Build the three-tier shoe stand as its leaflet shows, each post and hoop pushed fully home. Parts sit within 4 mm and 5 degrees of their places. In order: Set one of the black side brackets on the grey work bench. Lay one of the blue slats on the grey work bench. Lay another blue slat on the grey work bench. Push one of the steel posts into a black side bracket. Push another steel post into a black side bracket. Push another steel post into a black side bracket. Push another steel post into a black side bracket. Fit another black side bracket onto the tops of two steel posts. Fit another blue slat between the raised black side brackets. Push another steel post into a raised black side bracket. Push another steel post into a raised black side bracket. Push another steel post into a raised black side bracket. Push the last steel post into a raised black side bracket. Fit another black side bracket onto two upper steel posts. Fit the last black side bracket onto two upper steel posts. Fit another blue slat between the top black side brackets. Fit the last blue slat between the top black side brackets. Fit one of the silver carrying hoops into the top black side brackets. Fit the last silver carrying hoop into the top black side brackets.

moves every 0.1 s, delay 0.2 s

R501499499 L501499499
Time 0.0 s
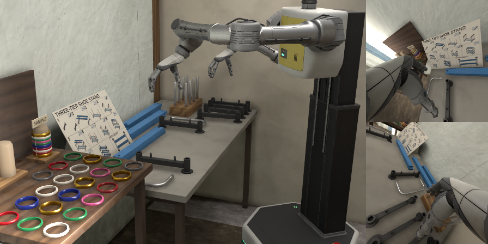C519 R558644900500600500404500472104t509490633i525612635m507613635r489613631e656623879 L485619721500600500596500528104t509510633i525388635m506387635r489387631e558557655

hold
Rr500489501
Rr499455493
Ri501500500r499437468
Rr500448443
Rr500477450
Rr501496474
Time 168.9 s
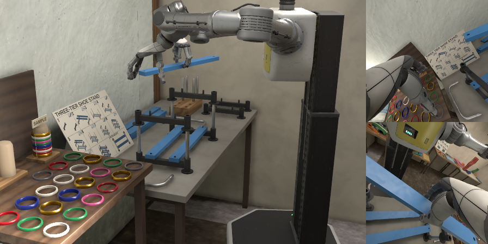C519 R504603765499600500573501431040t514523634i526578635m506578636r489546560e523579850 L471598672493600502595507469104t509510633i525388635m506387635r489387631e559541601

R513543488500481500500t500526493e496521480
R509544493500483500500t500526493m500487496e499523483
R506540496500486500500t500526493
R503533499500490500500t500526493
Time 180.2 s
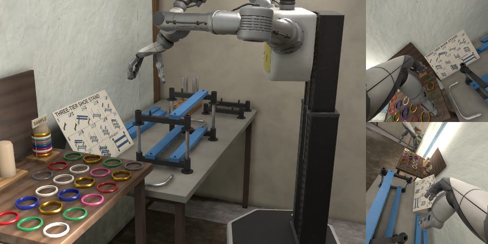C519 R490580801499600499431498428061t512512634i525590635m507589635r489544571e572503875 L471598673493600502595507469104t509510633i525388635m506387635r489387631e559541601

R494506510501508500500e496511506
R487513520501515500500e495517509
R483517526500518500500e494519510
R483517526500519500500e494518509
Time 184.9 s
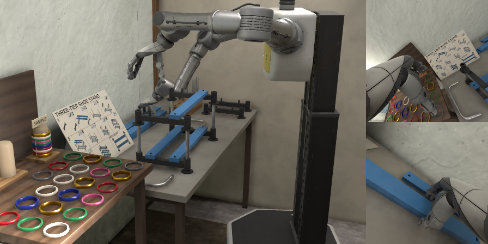C519 R453698850500600500407500537058t513514634i525588635m507588635r489544571e537587866 L471598673493600502595507469104t509510633i525388635m506387635r489387631e559541601

Rt501504500i500495500m500496500
Rt501504500i500495500m500496500
Rt501504500i500495500m500496500
Rt501504500i500495500m500496500
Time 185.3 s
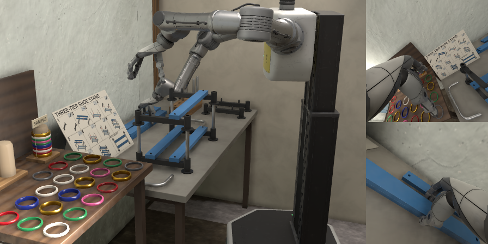C519 R453698850500600500407500537045t514520634i525580635m507581635r489544571e537587866 L471598673493600502595507469104t509510633i525388635m506387635r489387631e559541601

Rt500499500i500495500m500496500
Rt500504500i500498500m500499500
Rt501515498i500494499m500495499r500500498
Rt502526494i499491497m499492497r500500497
R501498500t502527493i499488497m499489496r500500497
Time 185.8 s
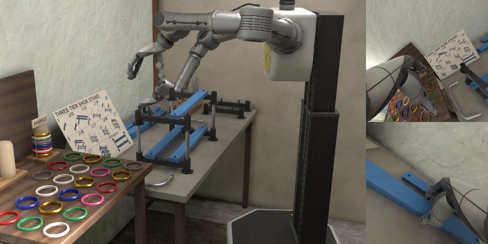C519 R453698851500600500407500537043t513520634i525578636m507578635r489544571e537587866 L471598673493600502595507469104t509510633i525388635m506387635r489387631e559541601

R501493500t502527493i499485497m499487496r500500497
R501486501t502526493r500500497
R501483500t502526493r500500497
R501485500t502526493r500501497e496487500
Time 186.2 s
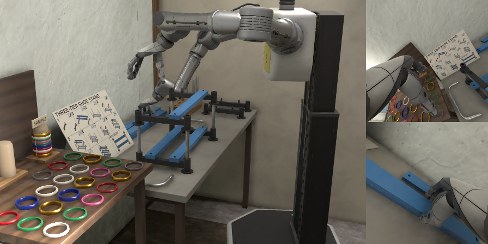C519 R453696851500600500407500537040t514523634i526578636m507578635r489544567e538585867 L471598673493600502595507469104t509510633i525388635m506387635r489387631e559541601

R501491500t502526493r500501497e497492499
Rt502527493r500501497e496497497
Rt502527493
R501498500t502527493r500501498
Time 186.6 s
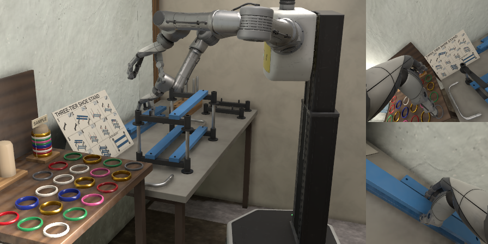C519 R453692851500600500407500537040t514522634i526578636m507578635r489545563e537581868 L471598673493600502595507469104t509510633i525388635m506387635r489387631e559541601

R501496500t502527493
R501486500t502527493r499501499
R502473499t502527493
R502460497t502527493i498486496
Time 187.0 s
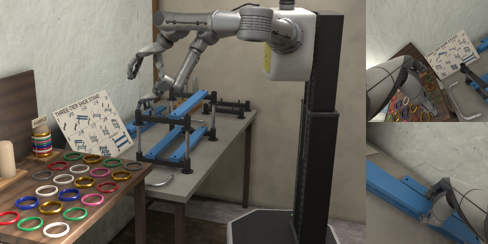C519 R453690851500600500407500537040t514522634i526578636m507578635r489546560e537579869 L471598673493600502595507469104t509510633i525388635m506387635r489387631e559541601

R504452495t502527493
R505448491500499500500t502527493e501459506
R507448486t502527493
R509449481500499499500t502527493
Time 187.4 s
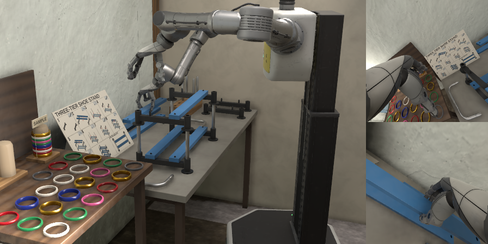C519 R454671848499600500407499536040t514522634i526578635m507578635r488546560e539565873 L471598673493600502595507469104t509510633i525388635m506387635r489387631e559541601

R512452477500499499500t502527493
R514456471500498499500t502527493e501470498
R516460465t502527493e499471495
R518465462500499499500t502527493e496476492
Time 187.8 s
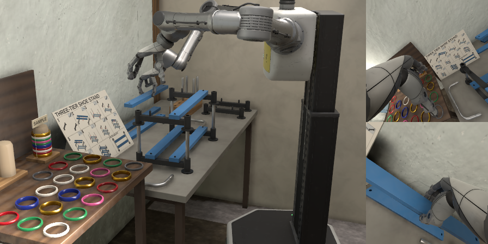C519 R457653840499600500406499535040t514522634i526578635m507578635r488546560e542550875 L471598673494600502595507469104t509510633i525388635m506387635r489387631e559541601

R519469459500499499500t502527493e495480492
R519472456t502527493e490483487
R519475454500498500500t502527493e488485485
R518478453t502527493e484487480
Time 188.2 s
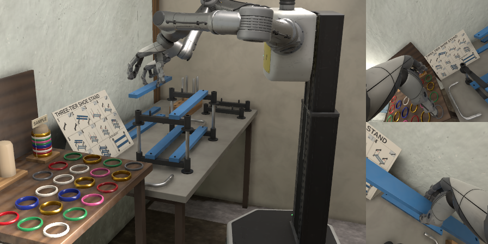C519 R465639824499600500406499534040t514522634i526578635m507578635r488546560e540541872 L471598672493600502595507469104t509510633i525388635m506387635r489387631e559541601

R518480452t502527493e482488478
R518482451t502527493e480490475
R518485450t502527493e478492471
R518488450t502527493m500488496e476493466
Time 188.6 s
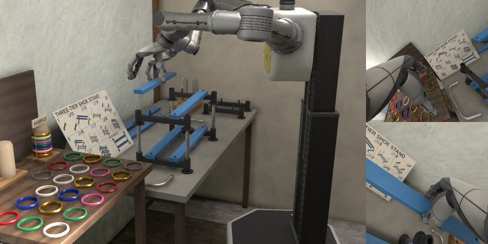C519 R472630804499600500405499532040t514522634i526578635m507578635r488546560e534536864 L471598672493600502595507469104t509510633i525388635m506387635r489387631e559541601

R517490450t502527493e476495464
R517494450t501527493e476499462
R516500453t501527493i498486497e477502461
R514508461t501527493e480507466
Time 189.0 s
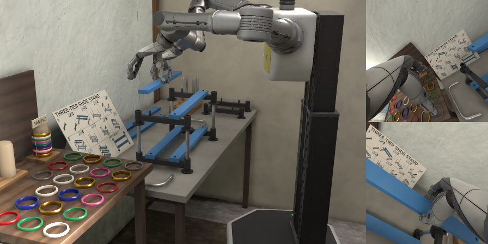C519 R479626782499600500405499532040t514522634i526578635m507578635r488546560e524534849 L471598672493600502595507469104t509510633i525388635m506387635r489387631e559541601

R511514471t501527493e484512473
R507516483t501527493e489514484
R503515493499500500500t501527493e493514491
R502509499t501527493
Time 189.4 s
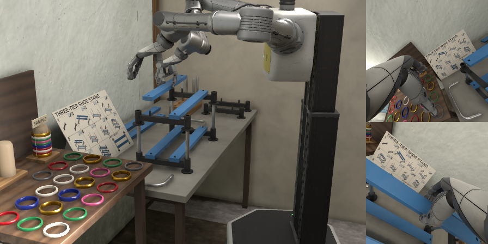C519 R485631766499600500405499532040t514522634i525578635m507578635r488546560e517538837 L471598672493600502595507469104t509510633i525388635m506387635r489387631e559541601

R502504500t501527493
Rt501527493
Rt501527493
Rt501527493
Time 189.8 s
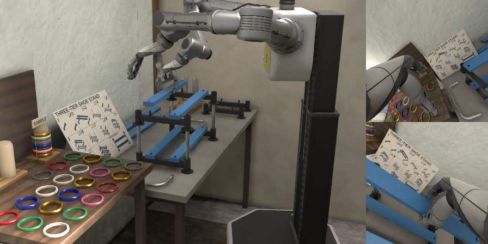C519 R485634765499600499405500532040t514522634i525578635m507578635r488546560e516541836 L471598672493600502595507469104t509510633i525388635m506387635r489387631e559541601

Rt501527493
R501499501t501527493
R501504501500499500500t501527493
R501508501500499499500t501527493
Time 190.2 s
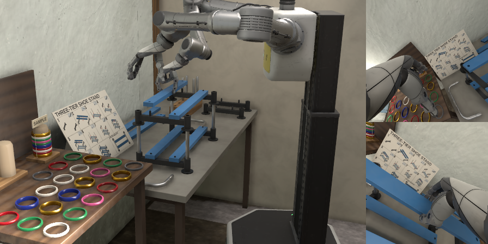C519 R485634765499600499405500532040t514522634i525578635m507578635r488546560e516541836 L471598672493600502595507469104t509510633i525388635m506387635r489387631e559541601

R501508501t501527493
R501507501t501527493
R502506501t501527493
R502505501t501527493
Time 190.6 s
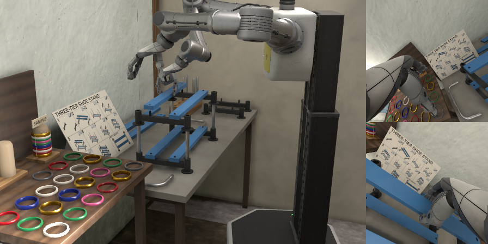C519 R485638765500600499405501531040t514522634i525578635m507578635r488546560e516544836 L471598672493600502595507469104t509510633i525388635m506387635r489387631e559541601

R501505501t501527493
R501506501t501527493
R501508501t501527493
R501509501t501527493
